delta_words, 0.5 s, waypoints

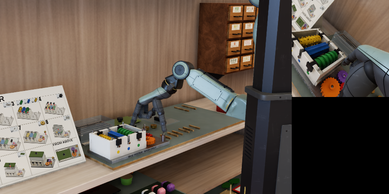R 12 481 1474, -6 99 -11, -91 -1 41, 83, tips 20 -13 147, 20 125 148, 8 52 89, -13 48 79. Base. Camera 579, 0 24 97, 100 -1 0

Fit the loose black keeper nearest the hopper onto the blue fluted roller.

R left 31 up 25 away 48 tipaway 2 cw 6 close 25t500519502i500487502m500500500r500500499 B499500500
